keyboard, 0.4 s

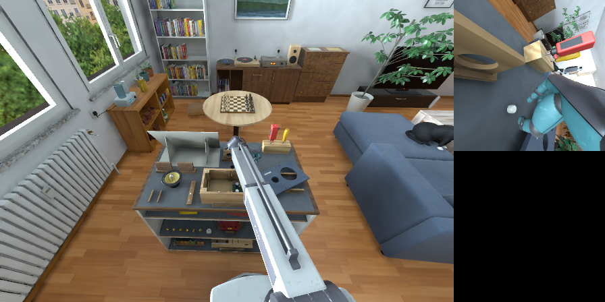R 181 807 739, 31 89 -33, 73 0 68, 16, tips 15 23 122, 15 72 123, 6 36 86, -9 31 78, -19 32 71. Base. Camera 879, 0 69 73, 100 0 0

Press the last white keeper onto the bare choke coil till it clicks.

> a1 f31 s1
